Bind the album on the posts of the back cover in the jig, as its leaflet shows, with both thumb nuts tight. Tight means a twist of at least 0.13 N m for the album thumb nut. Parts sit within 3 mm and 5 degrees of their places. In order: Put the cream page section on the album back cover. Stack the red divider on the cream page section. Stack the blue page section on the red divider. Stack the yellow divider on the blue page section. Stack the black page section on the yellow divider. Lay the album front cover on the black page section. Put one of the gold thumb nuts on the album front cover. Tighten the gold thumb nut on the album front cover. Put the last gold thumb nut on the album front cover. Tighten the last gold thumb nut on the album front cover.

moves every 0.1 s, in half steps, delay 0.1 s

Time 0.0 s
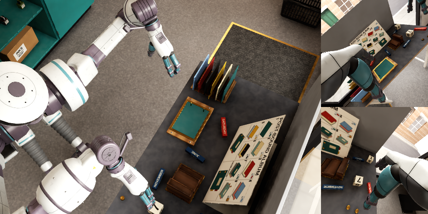C560 R469818339500600499569499428119t521486652i530630654m506630655e361784288 L494797468501600500432501573119t521514652i530370654m506370654e453825563

hold
B499501504
B498504514
B496509529
B494513544
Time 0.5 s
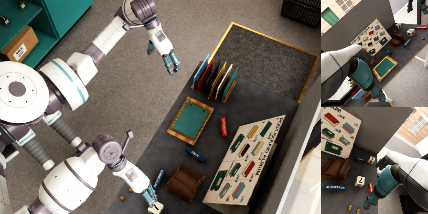C560 R473818345501600500572500430119t521486652i530630654m506630655e368785291 L493797475501600500429500570119t521514652i530370654m506370654e449825569

B492517556
B490520566
B488522573
B488522576
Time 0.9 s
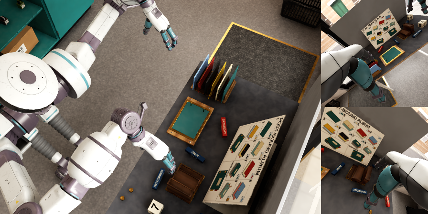C560 R492818382500600500583500445119t521486652i530630654m506630655e398785308 L488797513501600500417500556119t521514652i530370654m506370654e427825597

B488522577
B488522575
B489521570
B491518561
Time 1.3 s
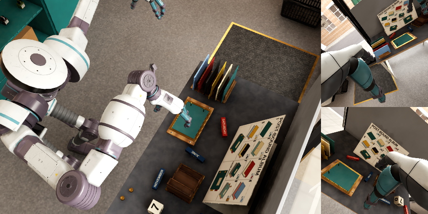C560 R505818428500600500593500464119t521486652i530630654m506630655e429784336 L472797555501600500407501537119t521514652i530370654m506370654e395825624

B493515550
B495511537
B497506522
hold
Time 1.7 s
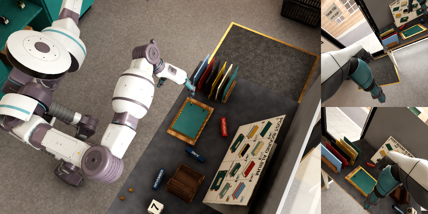C560 R507817453501600499597499475119t521486652i530630654m506630655e442784353 L460797576501600500404501526119t521514652i530370654m506370654e375825635

hold
hold
hold
hold
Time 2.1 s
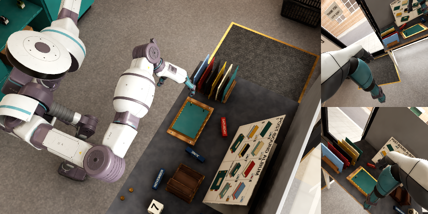C560 R507818452501600500597499475119t521486652i530630654m506630655e442784352 L460797575501600500404501526119t521514652i530370654m506370654e376825634

hold
hold
hold
hold
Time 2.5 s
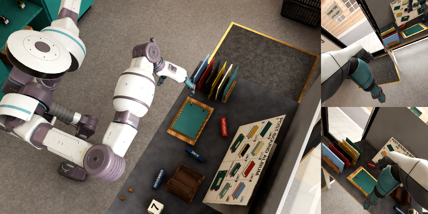C560 R507818452501600500597499475119t521486652i530630654m506630655e442784352 L460797575501600500404501526119t521514652i530370654m506370654e375825635

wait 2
Li499500500m500503500
Li497500500m500524497
Li494500500m501558479
Li493500499m502566450
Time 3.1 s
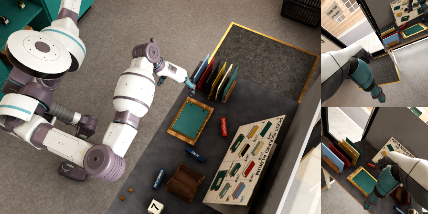C560 R507818452501600500597499475119t521486652i530630654m506630655e442784352 L460797575501600500403501526114t521514652i528371653m506388653e375825635

Lm502545446
Lm502516464
hold
Lm500501495
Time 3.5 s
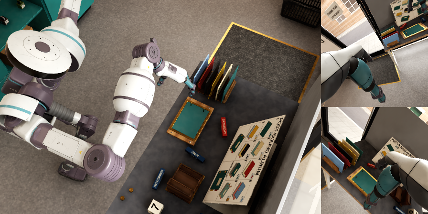C560 R507818452501600500597499475119t521486652i530630654m506630655e442784352 L460797576501600500403501526083t521514652i522374654m508445596e375825635

Lm500500498
Rt500498499i500503498m500501499
Rt500489496i500513494m500508496
Rt500479488i500520488m500514491
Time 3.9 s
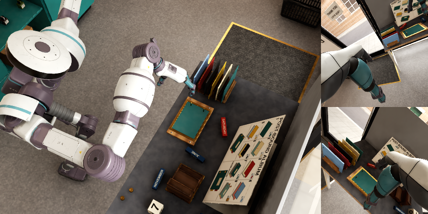C560 R507818452501600500597499475119t521485651i530631653m506631654e442784352 L460797576501600500403501526083t521514652i522374654m508446593e375825635

Rt503474482i500523483m500523483
Rt500482485i500517484m500521482
Rt497490490i500511489
Rt495496495i500505494m500507494
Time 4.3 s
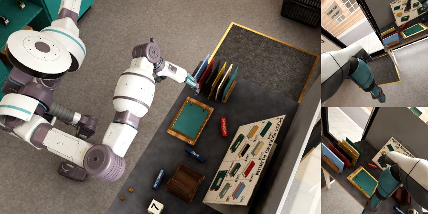C560 R507818452501600500597499475119t522458634i530656634m506656635e442784352 L460797576501600500403501526083t521514652i522374654m509446593e375825635

Rt499498497
Rt502500499i500499501m500500501 Lt500499500i500501500
R500500500498500499500t502505503i500495505m500496504 L513502490t500496501i500505500
R500498500498498496500t501507507i500492508m500492507 L530506478t500493501i500507500
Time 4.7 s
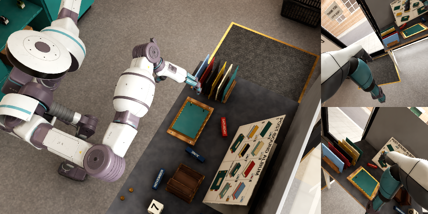C560 R507818452501600500597499475119t521456630i530659632m506659633e442784353 L460797575501600500403501526081t522513652i522378655m509446593e376825635

R502496501497496492500t500510510i500490510m500490509 L555510460t500491501i499506499
R504494501495494488500t500511509i500489509m500489509 L577514447498502499500t500490500i500506498
R503490503493492486500t500512508i500488509m500489509 L589516439t500490500i500507499
R502490504492492482500i500493505m500495504 L592518439498500496500t500490500i500508500
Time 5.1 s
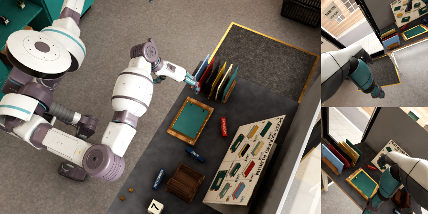C560 R508816453507600497597492478119t521468641i530646643m506647644e442783352 L473799567501600500404501527064t522501653i522388655m509446593e389821634

R502490504491492479500i500494504m500495504 L592518439498500496500t500490500i500510500
R502490504493492481500t500503501m500496502 L590516438t500489500i500510500
R503490503492492482500t500502501i500498501 L590516438498502496500t500489500i500511500
R503490503492492482500t500499500i500496502m500496502 L593516438t500489500i500510500
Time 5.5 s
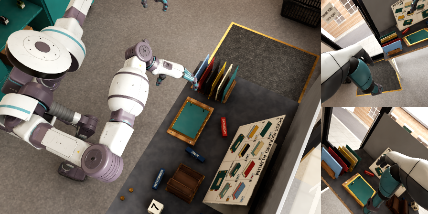C560 R509814453521597492596478485119t521476646i530639648m506640649e440782351 L492803554502600499404502527045t522488653i522400655m509445593e406817630

R502490504490492481500t500493496i500500499m500501500e493488496 L592518439t500490500i501511500
R502490504491490479500t500499499i500501499m500501500e491490495 L592518439498500496500t500490500i501511500
R502492504493490481500t500503501i500502499m500501500e491490495 L590516438t500491500i501511500
R502492504492492482500t502504502 L590516438500502494500t500491500i501511500
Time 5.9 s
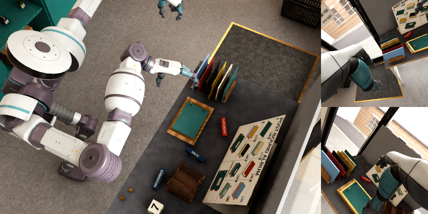C560 R510812454535593487593464493119t521474645i530638648m506640649e439780350 L511806541503600498404503528025t522476653i523414655m509446593e423814623

R503490503492492482500 L590516438500502494500t500490500i501507500
R502492504492490482500t500501500 L592518439t500490500i501505500e572494459
R503492503493490481500 L593516438498500496500t500496500i500501500e573496455
R503492503491492479500 L593516438497500495500t501491498i502512497m500500498e576500449
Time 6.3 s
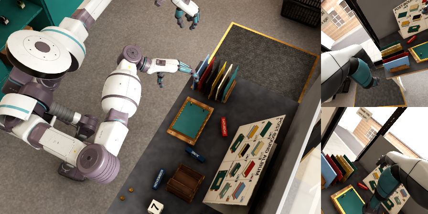C560 R511810455547587485588452501119t522477646i530639648m506640650e438779349 L530810528504600498404505529009t522464653i524423655m509445593e439811614

R503492503491492479500 L592516439t500499500i500501500m500501500
R502492504492492482500 L592518439498502496500t499497501i499499501m500500501
R503490503492492482500 L592516439498502496500t500493498i500505498m500500499e566496441
R504492501490492481500e494498489 L593516438t499500500i500499500m500499500e565500437
